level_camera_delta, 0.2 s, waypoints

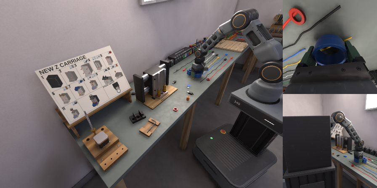R 431 602 1024, 0 100 0, -91 0 -41, 80. Base. Camera 637, -5 61 79, 100 8 0

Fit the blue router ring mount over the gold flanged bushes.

R453435452501499501490
